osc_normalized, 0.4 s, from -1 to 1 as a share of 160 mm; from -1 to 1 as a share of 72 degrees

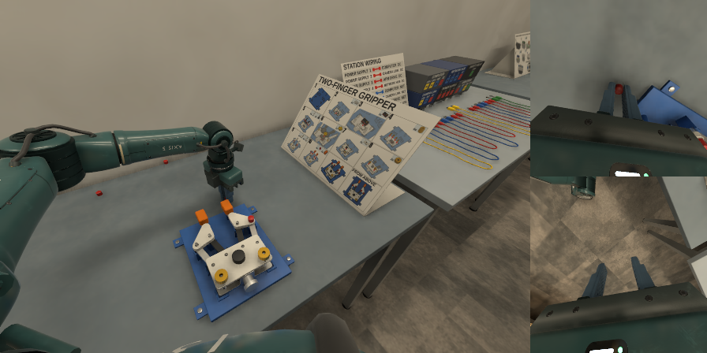R 369 -350 199, 0 0 -100, 94 34 0, 44. L 527 249 14, 0 0 -100, -44 -90 0, 14. Base. Head 15 40. Camera 111 21 484, 74 19 -65, 25 -97 0

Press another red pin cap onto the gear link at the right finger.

[0.000, 0.000, 0.000, 0.000, 0.000, 0.000, 0.20, 0.000, -0.001, 0.211, 0.000, 0.000, 0.000, 0.87, 0.000, 0.000, 0.000, 0.000, 0.000]
